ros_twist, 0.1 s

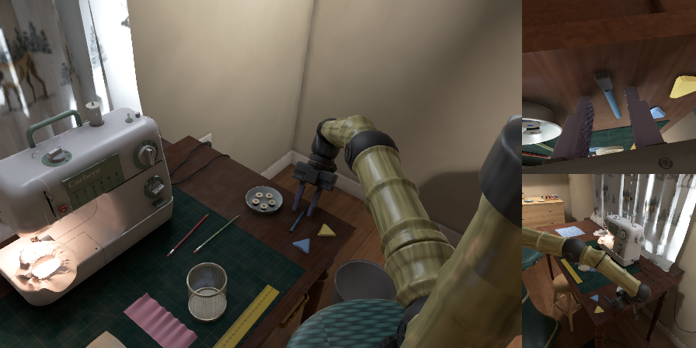R 620 23 20, -50 34 -79, -57 -82 1, 32. Camera -166 296 812, 76 -14 -64, -12 -99 7

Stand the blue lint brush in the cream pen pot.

twist: {linear: {x: -0.005, y: 0.015, z: -0.003}, angular: {x: 0.00, y: 0.00, z: 0.02}}
gripper: {position: 0.032}
